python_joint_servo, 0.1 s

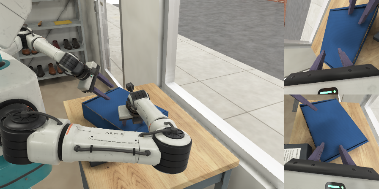R joints 80 48 -93 110 -106 45 8, 509 -70 904, 34 51 -79, 84 -54 1, 63. L joints 98 37 -102 122 -130 77 26, 526 108 982, 66 -4 -75, -70 -40 -59, 55. Torso joints 368. Base. Camera -54 -691 1513, 62 61 -49, 70 -71 0
right.servo_j([1.388, 0.833, -1.618, 1.917, -1.849, 0.788, 0.144])
right.gripper.move(0.063)
left.servo_j([1.714, 0.641, -1.783, 2.130, -2.271, 1.340, 0.450])
left.gripper.move(0.055)
torso.move(0.368)
base.move(0.000, 0.000, 0.000)

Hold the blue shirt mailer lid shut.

right.servo_j([1.387, 0.827, -1.621, 1.908, -1.841, 0.795, 0.141])
left.servo_j([1.712, 0.579, -1.834, 2.235, -2.352, 1.352, 0.403])
